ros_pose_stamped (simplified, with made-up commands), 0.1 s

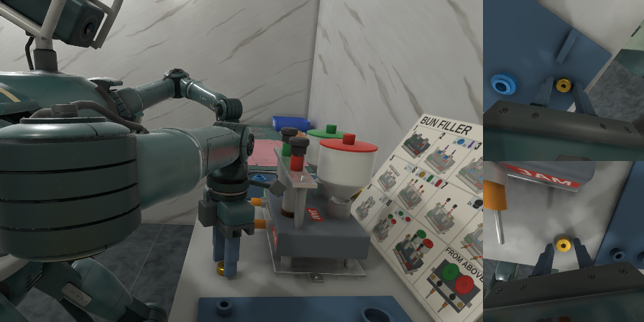R 385 -148 21, 0 -1 -100, 43 -90 1, 39. L 374 274 29, 1 1 -100, -98 -22 -1, 39. Base. Camera 394 -633 330, 2 97 -26, 100 -1 5
right_pose: {position: {x: 0.3854, y: -0.1478, z: 0.0209}, orientation: {x: 0.976, y: 0.219, z: -0.002, w: 0.004}}
right_gripper: {position: 0.0386}
left_pose: {position: {x: 0.3738, y: 0.2741, z: 0.0289}, orientation: {x: -0.781, y: 0.624, z: 0.001, w: 0.007}}
left_gripper: {position: 0.0395}
base: {forward: 0.0000, left: 0.0000, turn_left: 0.000}

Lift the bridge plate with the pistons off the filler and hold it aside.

right_pose: {position: {x: 0.3854, y: -0.1478, z: 0.0259}, orientation: {x: 0.976, y: 0.219, z: -0.002, w: 0.004}}
left_pose: {position: {x: 0.3738, y: 0.2741, z: 0.0299}, orientation: {x: -0.781, y: 0.624, z: 0.002, w: 0.007}}
